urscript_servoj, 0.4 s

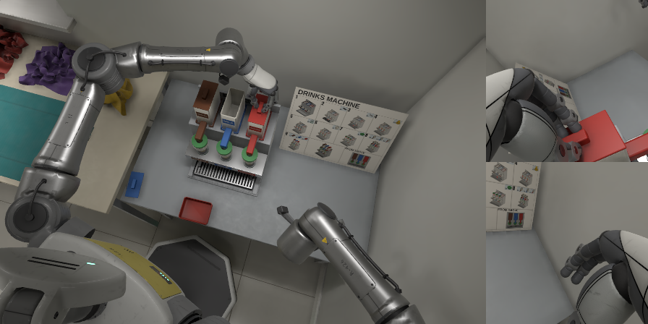R joints 106 85 -110 134 -120 76 -69, 475 -332 342, 0 0 -100, 82 -57 0, 66, tips 12 9 134, 26 92 136, 7 92 135, -11 43 71. L joints 88 42 -76 80 116 -54 -18, 712 19 378, -15 -7 -99, -35 94 -1, 9, tips 16 -36 134, 27 -61 136, 7 -62 135, -11 -46 61. Torso joints 782. Base. Camera 259 -214 1271, 27 18 -94, 55 -83 0
servoj([1.8491, 1.4788, -1.9258, 2.3422, -2.0916, 1.3292, -1.2006]) # right
rq_move(92) # right
set_thumb([0.012, 0.009, 0.134]) # right
set_index([0.026, 0.092, 0.136]) # right
set_middle([0.007, 0.092, 0.135]) # right
set_ring([-0.011, 0.043, 0.071]) # right
servoj([1.5388, 0.7331, -1.3273, 1.3970, 2.0206, -0.9502, -0.3082]) # left
rq_move(232) # left
set_thumb([0.016, -0.036, 0.134]) # left
set_index([0.027, -0.061, 0.136]) # left
set_middle([0.007, -0.062, 0.135]) # left
set_ring([-0.011, -0.046, 0.061]) # left
set_torso([0.782])
set_base([0.000, 0.000, 0.0000])

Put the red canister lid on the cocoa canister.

set_index([0.026, 0.091, 0.136]) # right
servoj([1.5375, 0.7332, -1.3270, 1.3972, 2.0210, -0.9497, -0.3098]) # left
rq_move(222) # left
set_thumb([0.016, -0.033, 0.134]) # left
set_index([0.027, -0.063, 0.136]) # left
set_middle([0.007, -0.065, 0.135]) # left
set_base([0.000, 0.000, -0.0005])
